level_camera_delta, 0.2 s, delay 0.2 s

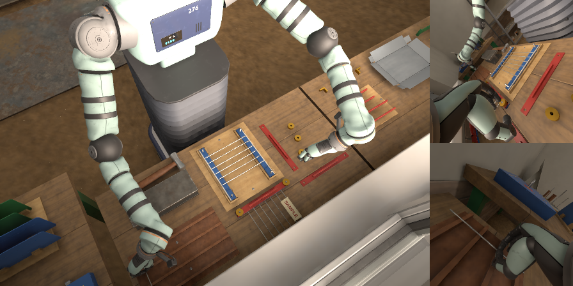R -223 994 22, 9 98 -16, -85 0 -52, 0, tips 15 32 89, 16 43 91, 5 37 59. L 320 903 372, 0 100 0, 94 0 33, 19, tips 14 -17 91, 14 -61 92, 5 -36 62. Base. Camera 1001, 0 90 43, 100 0 0

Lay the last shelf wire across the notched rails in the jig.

R499496500500500500500t503518489i504483487m500500496 L500500500500500500499t500501500i500500500m500500500 B500500500
